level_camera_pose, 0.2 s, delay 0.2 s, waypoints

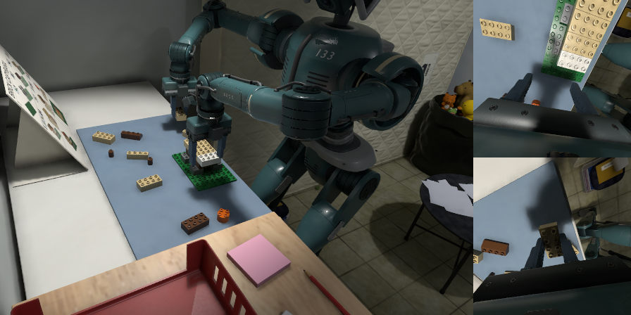R -136 577 1126, 0 100 1, 93 -1 38, 30. L -23 549 823, -1 100 1, 83 0 55, 75. Base. Camera 659, 6 55 83, 99 -11 0
R466644531500600501593499538030 L494637456499600501583500555075 B500500500

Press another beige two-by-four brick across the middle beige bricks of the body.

R471640518500600501591499541000 L493640442499600501581500559075 B499500500
